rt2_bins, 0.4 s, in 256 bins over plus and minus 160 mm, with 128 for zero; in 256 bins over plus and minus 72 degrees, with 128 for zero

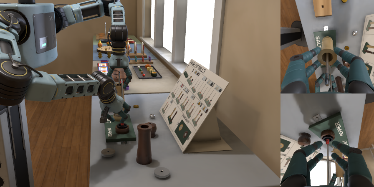R 413 -73 103, 14 63 -76, -98 22 0, 22, tips 18 -19 131, 19 19 131, -19 19 131, -19 -19 131. L 388 97 179, 0 0 -100, 99 13 0, 30, tips 19 23 130, 19 -23 130, -19 -23 130, -19 23 130. Base. Camera 606 -1130 542, -10 95 -31, 99 11 1

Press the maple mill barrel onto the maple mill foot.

0 128 128 128 128 128 128 204 128 128 128 128 128 128 128 128 128 128 128 128 128 128 122 128 128 128 221 128 128 128 128 128 128 128 128 128 128 128 128 128 128 128
